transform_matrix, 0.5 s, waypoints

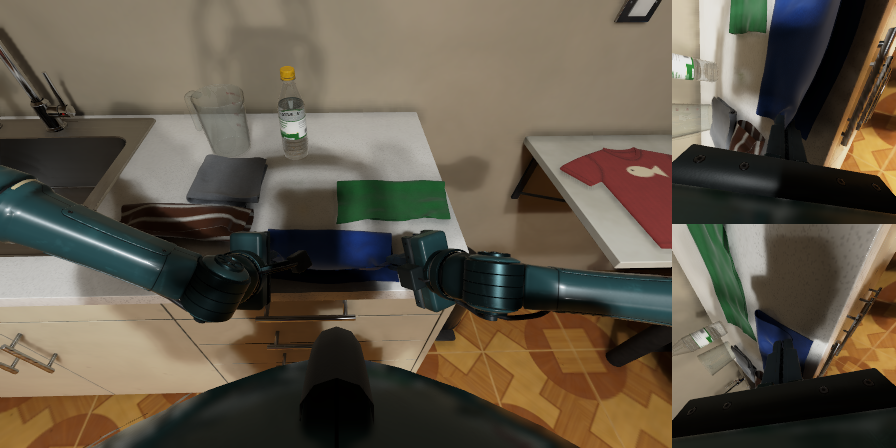R 436 -104 942, 62 38 -69, -65 -24 -72, 2. L 445 119 941, 70 -9 -70, -71 0 -71, 2. Base. Head 0 48. Camera 108 0 1408, 67 0 -74, 0 -100 0
right matrix: 0.436 -0.651 0.621 0.436 -0.895 -0.241 0.375 -0.104 -0.095 -0.719 -0.688 0.942; gripper: 0.002
left matrix: -0.064 -0.707 0.704 0.445 -0.996 0.002 -0.089 0.119 0.062 -0.707 -0.704 0.941; gripper: 0.002
base: 0.000 0.000 0.000
head: 0.002 0.838

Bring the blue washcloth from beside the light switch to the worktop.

right matrix: 0.436 -0.649 0.623 0.434 -0.895 -0.240 0.376 -0.104 -0.094 -0.722 -0.686 0.938; gripper: 0.003
left matrix: -0.064 -0.706 0.705 0.443 -0.996 0.002 -0.089 0.119 0.062 -0.708 -0.704 0.937; gripper: 0.003
head: 0.002 0.836
